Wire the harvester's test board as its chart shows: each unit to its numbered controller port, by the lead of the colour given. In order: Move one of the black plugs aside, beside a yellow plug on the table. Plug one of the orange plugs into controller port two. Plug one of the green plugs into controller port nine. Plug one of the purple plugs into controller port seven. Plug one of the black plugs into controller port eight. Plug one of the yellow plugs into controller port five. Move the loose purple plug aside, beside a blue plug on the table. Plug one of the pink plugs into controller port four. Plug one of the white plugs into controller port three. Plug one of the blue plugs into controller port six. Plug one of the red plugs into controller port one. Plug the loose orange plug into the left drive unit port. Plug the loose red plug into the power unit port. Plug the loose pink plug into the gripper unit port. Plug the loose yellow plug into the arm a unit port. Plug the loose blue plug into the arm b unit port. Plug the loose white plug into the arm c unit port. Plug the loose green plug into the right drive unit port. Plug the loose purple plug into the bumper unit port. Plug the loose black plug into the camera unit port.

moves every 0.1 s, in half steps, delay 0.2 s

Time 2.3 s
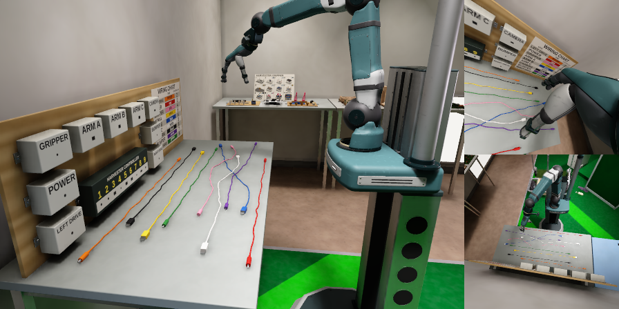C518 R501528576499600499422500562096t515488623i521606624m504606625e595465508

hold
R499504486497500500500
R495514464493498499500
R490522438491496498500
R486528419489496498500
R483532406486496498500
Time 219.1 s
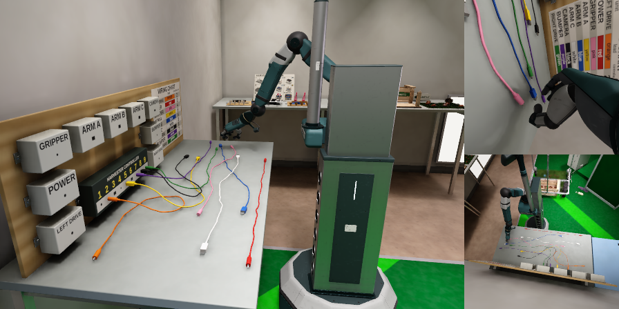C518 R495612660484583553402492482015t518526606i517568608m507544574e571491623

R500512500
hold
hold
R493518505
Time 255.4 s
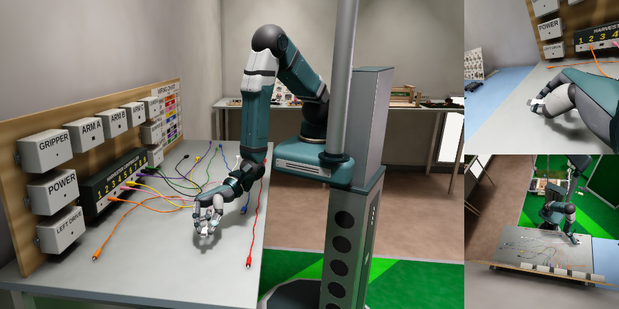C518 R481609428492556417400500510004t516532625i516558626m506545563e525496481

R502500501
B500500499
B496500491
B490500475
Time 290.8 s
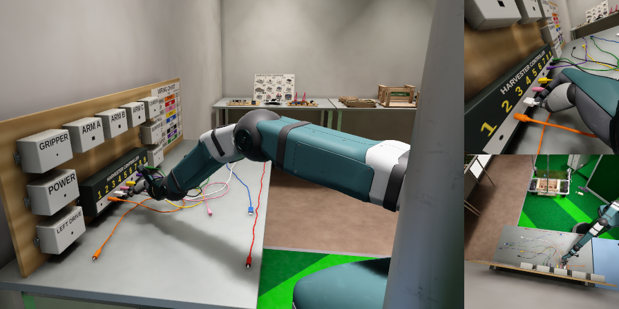C518 R414607478411544508508500600000t508549622i517550625m507546563e512538393

R468504475
R469506478
R468506482
R468504488
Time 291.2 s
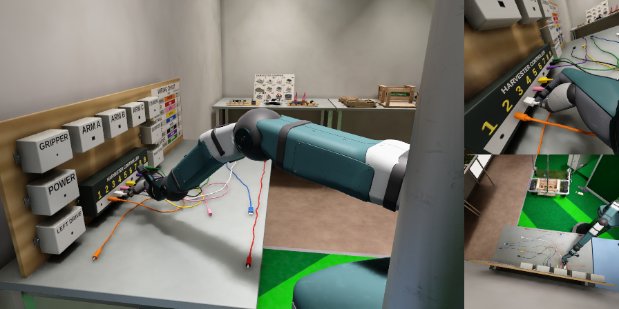C518 R414606478411544508508500600000t508549621i517551625m507546563e512538393

R469502489
R468500485
R468498482
R469500484
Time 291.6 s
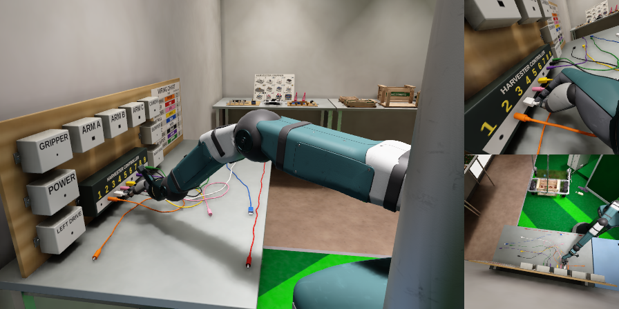C518 R414607478411544508509500600000t508549622i517550625m507546563e512538393

R468502485
hold
hold
R485502493500498500500
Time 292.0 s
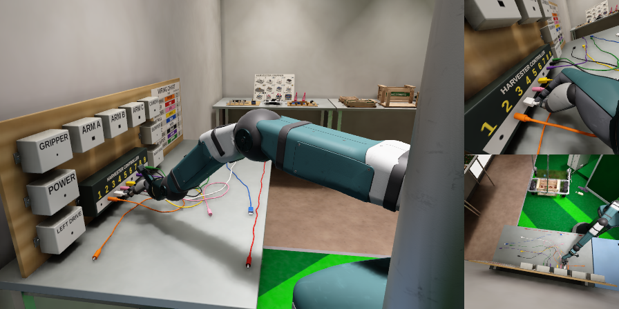C518 R414607478411544508508500600000t508549621i517550625m507546563e512538393

R500500500500500500500
R504500501500500500500
R504500498500500500500
R503498497
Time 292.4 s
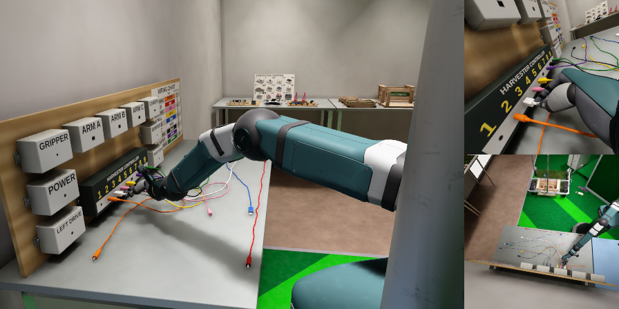C518 R415607479411544508509499600000t508549622i517550625m507546563e512538393

R504498498
R504498498500500500500
hold
hold
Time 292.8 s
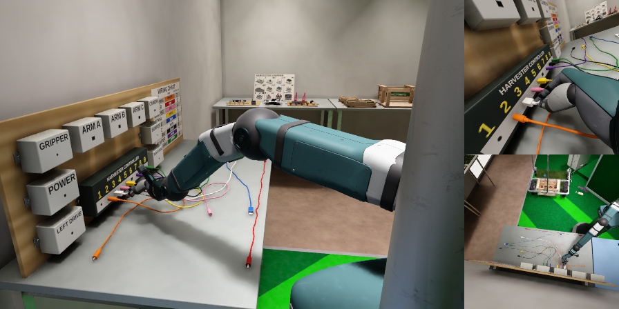C518 R415607479411544508509499600000t508549622i517549625m507546563e512538393

hold
R500498497i502488495
R498498499t508502499i501495497m500499503
R500498497t507489502i499508500
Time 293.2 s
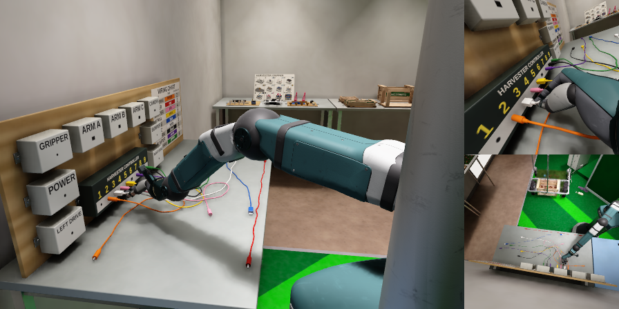C518 R415607479411544509509499600000t508548622i517549624m507546563e512538394

Rt506482502i497515501m500497509
R505492497t507482503i497516502m500498508
R513490498t507484502m500500507
R522486496500502500500t506489501i500504500
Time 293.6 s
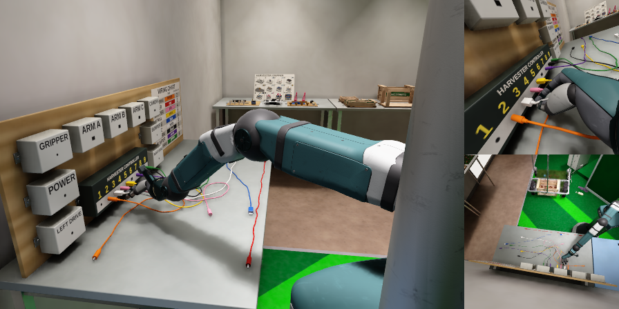C518 R415607479411544509509500600000t510541623i517554624m507544567e512538394

R534484495t502496500i500502500
R548470494500504500500t499501500
R558460492500506500500t498503500
R559448490t498503500
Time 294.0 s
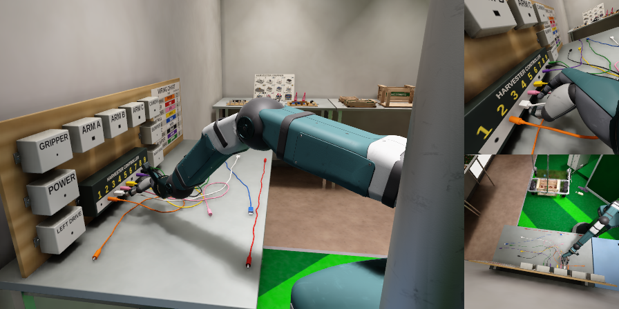C518 R420604479411544510511499599014t518525625i515564625m507544574e514531394

R555440489500504500500
R543446490500504500500
R533458492
R518478497498502499500
